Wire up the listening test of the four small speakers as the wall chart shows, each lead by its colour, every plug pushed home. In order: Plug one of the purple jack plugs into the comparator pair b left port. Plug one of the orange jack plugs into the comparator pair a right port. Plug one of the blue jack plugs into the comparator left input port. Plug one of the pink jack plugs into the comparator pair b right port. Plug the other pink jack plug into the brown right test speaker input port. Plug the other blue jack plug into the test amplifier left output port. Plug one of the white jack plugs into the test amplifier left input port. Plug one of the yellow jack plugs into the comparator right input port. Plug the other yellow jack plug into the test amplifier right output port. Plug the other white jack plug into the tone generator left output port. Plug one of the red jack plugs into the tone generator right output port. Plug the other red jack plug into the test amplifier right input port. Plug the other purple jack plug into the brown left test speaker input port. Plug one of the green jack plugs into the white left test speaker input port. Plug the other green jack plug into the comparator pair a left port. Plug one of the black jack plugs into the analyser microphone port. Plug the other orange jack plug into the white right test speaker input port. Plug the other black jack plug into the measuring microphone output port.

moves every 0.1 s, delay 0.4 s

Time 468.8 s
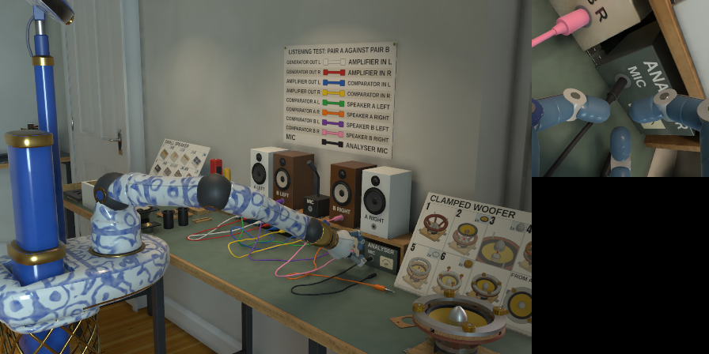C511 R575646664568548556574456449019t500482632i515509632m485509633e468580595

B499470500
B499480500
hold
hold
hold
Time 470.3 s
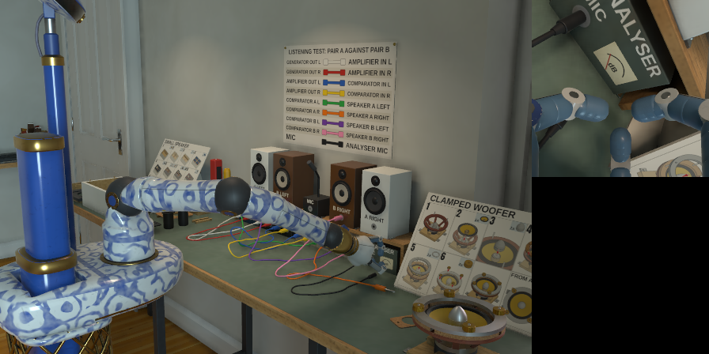C511 R588645648569549554572456446022t500480633i516509633m483510633e480579580

R495497496498516505500
R495498496498516505500
R495498495498517505500
R495497495499518505500
R495497495499517505500
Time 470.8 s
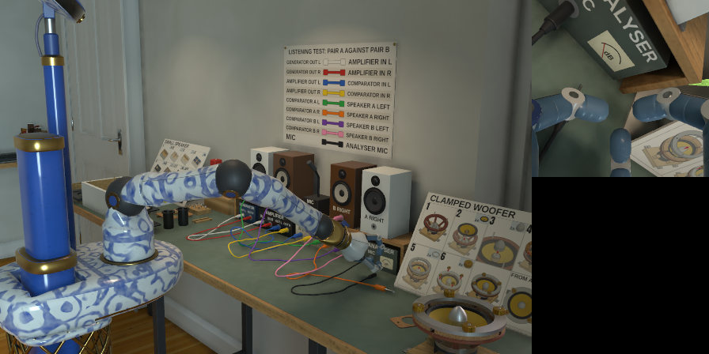C511 R586644647576554537562458433023t500481632i517510632m483510633e481568585

R495497494499517506500
R494497495499517506500e499485526
R494497495499518505500
R495498495500518506500
R495497496500517506500
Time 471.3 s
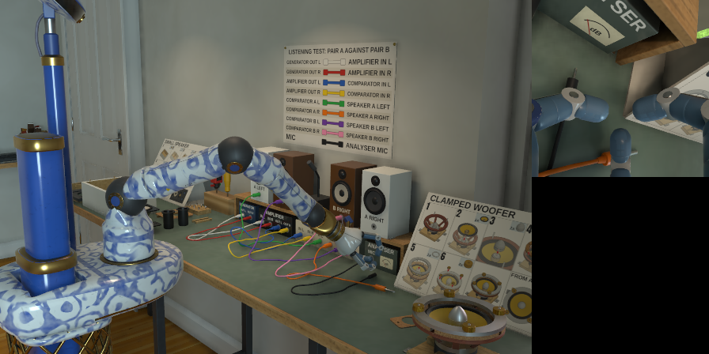C511 R584643643578561512542462418023t500481632i517510632m483510633e481556598

R495497495500517505500
R495497495500517505500
R496497496500517505500
R496498497500517505500
R496498496501517505500
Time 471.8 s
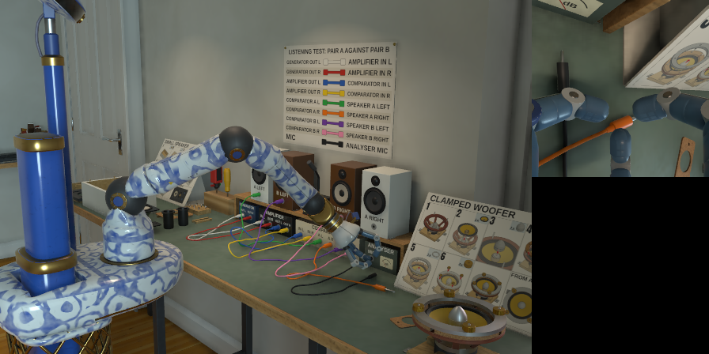C511 R580642640571569488517466408023t500481632i517510632m483510633e481551609

R497499495502516505500
R498500495502515504500
R499501496501513503500
R500502496501511503500
R501503496501508502500
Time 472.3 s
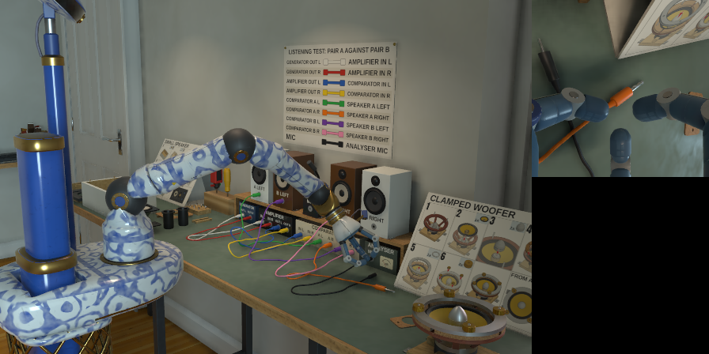C511 R578641636558575469491468406023t500481632i517510632m483510633e482553616

R501503497501506501500
R501503497500504501500
R502502498
R501502499
hold
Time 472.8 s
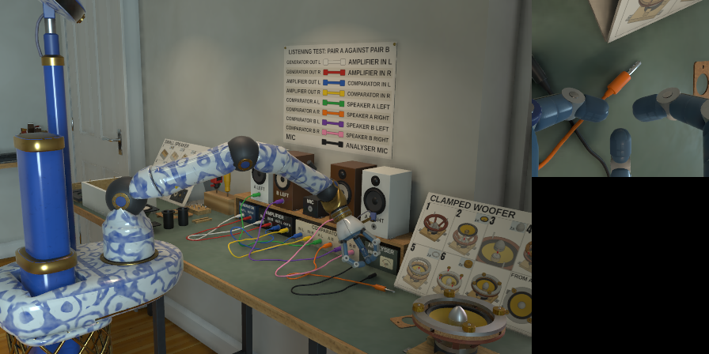C511 R577642634546579460473470409023t500481632i517510632m483510633e485558619

hold
R502501498
R504503495
R507506492501499500500
R510509489501498500500
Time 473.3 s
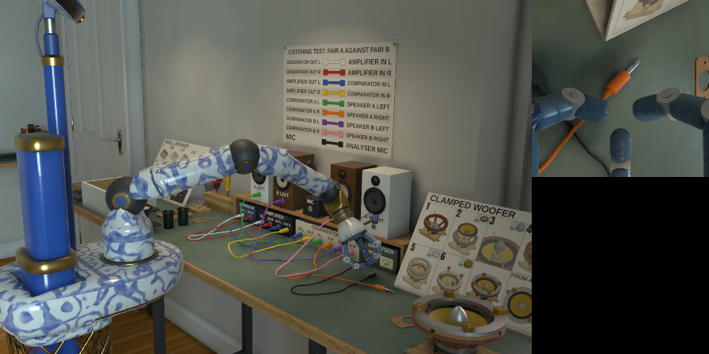C511 R577643633544580459471469409023t500481632i517510632m483510633e486560620

R512511488501498500500
R511512488500498500500
R509511491500498499500
R507510493
R504507496
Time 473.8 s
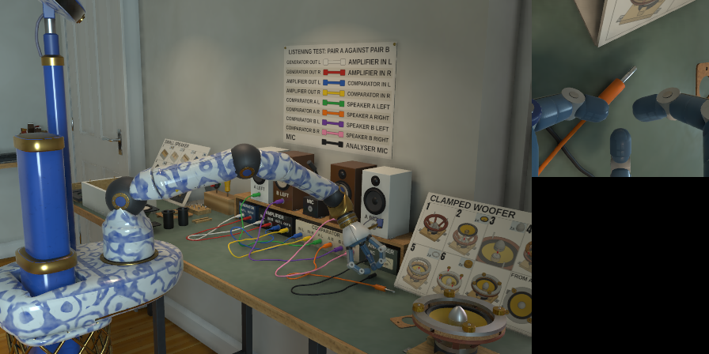C511 R581647629545580460473470409023t500481632i517510632m483510633e487563619

R502504498
hold
hold
R500500500
hold
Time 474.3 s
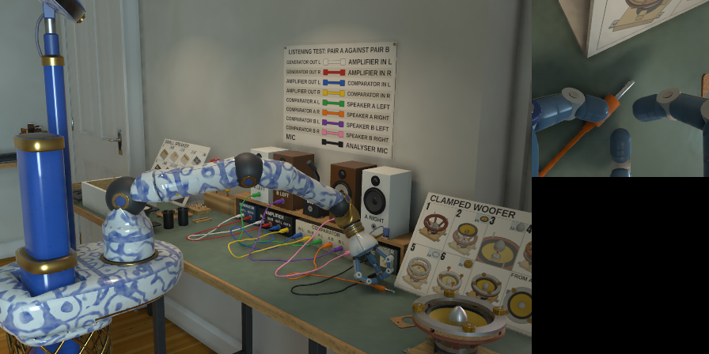C511 R585652625546580461474470408023t500481632i517510632m483510633e488569618

hold
R499502500
R499505500500499500500
R499508501
R499510500
R500510500
R500508500
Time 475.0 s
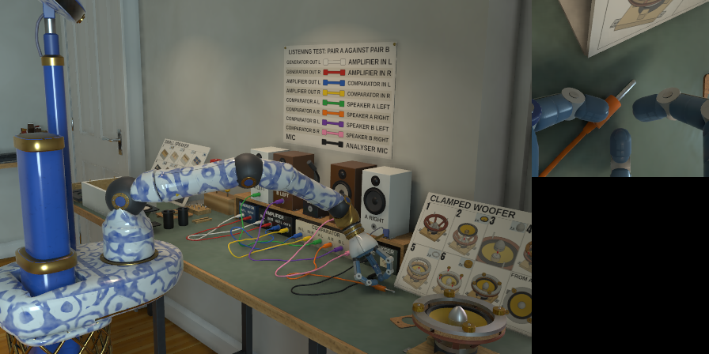C511 R585653625546580462475470408023t500481632i517510632m483510633e488570618

R500505501
R500504501
hold
hold
R500502500499499501500t500499501m500498500
